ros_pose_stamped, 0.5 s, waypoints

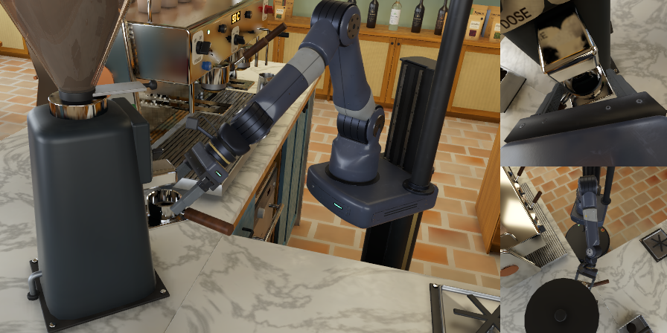R 699 157 159, 75 -10 -65, -13 -99 0, 84. Camera 1016 1001 679, -46 -77 -44, -87 49 5
pose: {position: {x: 0.6992, y: 0.1573, z: 0.1593}, orientation: {x: 0.907, y: -0.057, z: 0.417, w: 0.026}}
gripper: {position: 0.0843}

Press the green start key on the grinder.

pose: {position: {x: 0.6460, y: 0.1218, z: 0.2985}, orientation: {x: 0.880, y: 0.003, z: 0.474, w: -0.007}}
